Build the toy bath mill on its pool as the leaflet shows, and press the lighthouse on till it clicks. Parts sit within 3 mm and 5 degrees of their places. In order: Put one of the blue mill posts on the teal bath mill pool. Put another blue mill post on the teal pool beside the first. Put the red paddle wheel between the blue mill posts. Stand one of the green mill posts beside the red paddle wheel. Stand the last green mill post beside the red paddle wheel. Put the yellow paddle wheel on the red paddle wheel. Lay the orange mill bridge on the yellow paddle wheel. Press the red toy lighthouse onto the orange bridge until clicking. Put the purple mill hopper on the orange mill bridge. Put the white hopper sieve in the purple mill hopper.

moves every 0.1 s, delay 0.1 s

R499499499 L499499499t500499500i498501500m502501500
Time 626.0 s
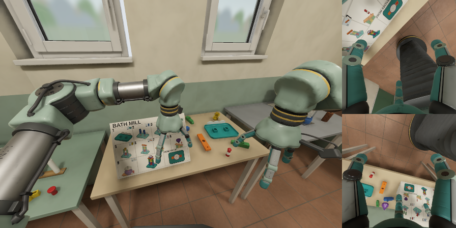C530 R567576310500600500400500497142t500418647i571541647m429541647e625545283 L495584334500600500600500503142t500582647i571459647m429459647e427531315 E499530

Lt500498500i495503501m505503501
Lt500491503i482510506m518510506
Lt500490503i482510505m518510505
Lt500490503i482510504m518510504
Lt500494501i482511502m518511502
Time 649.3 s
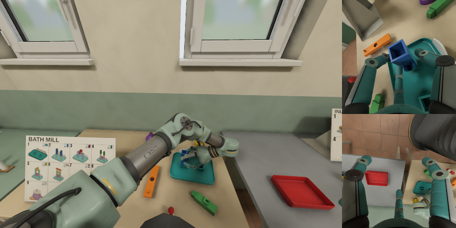C530 R598576265500600500411500546115t500428649i554531652m446531652e636545213 L514632353419557514517501599038t500547646i515492647m485491646e502562331 E528530

Rt500506500i482490500m518490500
Rt500506500i482490498m518490498
Rt500507499i483490497m517490497
Rt500509499i483490496m517490496
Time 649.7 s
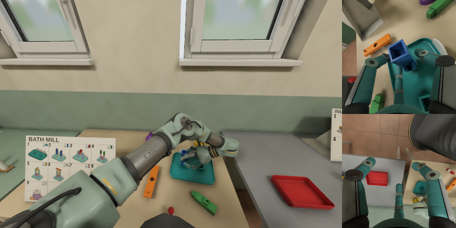C530 R598576265500600500411500546078t500436650i533519652m467519652e636545213 L514632353419557514517501599038t500547646i515492647m485491646e502562331 E528530

Rt500510499i487492496m513492496
Rt500511498
Rt500510498
hold
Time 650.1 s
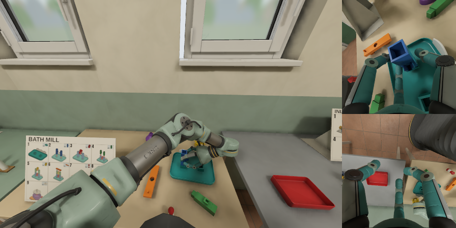C530 R598576265500600500411500546045t500447649i517510648m483510648e636545213 L514632353419557514517501599038t500547646i515492647m485491646e502562331 E528530

Rt500503499
R497498499
R497497499
hold
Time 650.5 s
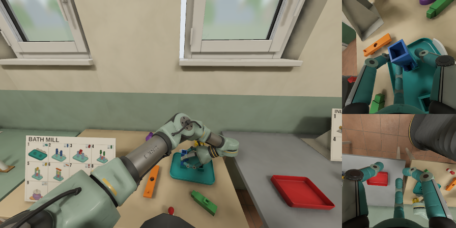C530 R598576265500600500411500547039t500453647i515509647m485509647e636545214 L514632353419557514517501599038t500547646i515492647m485491646e502562331 E528530

hold
hold
L500494499
L501489499
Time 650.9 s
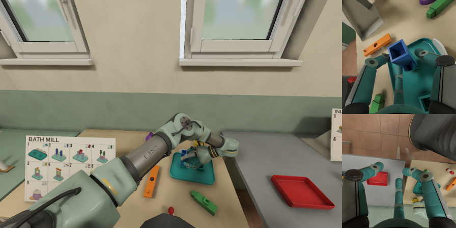C530 R598576265500600500411500546039t500453647i515509647m485509647e636545214 L514632353419557514517501599038t500547646i515492647m485491646e502562331 E528530

L503481499
R498499499 L505474498
L506466498
L506459498
